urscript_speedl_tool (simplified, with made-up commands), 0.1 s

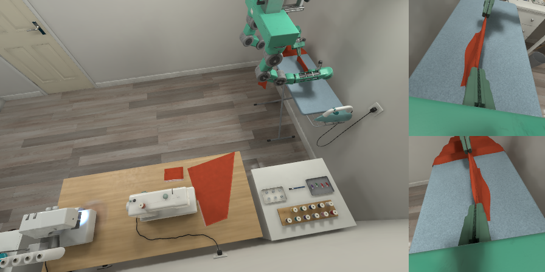R 938 1164 1308, -9 57 82, 98 -10 18, 2. L 905 1164 1502, 19 57 -80, -98 9 -17, 2. Base. Camera 1377, -3 88 47, 100 4 0

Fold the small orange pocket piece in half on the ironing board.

right: speedl(in_tool([-0.044, -0.134, 0.036, -0.37, -0.05, -0.41]), a=5)
right: rq_move(241)
left: speedl(in_tool([-0.047, 0.141, 0.033, 0.26, -0.01, 0.52]), a=5)
left: rq_move(244)
set_base([0.000, 0.000, 0.00])
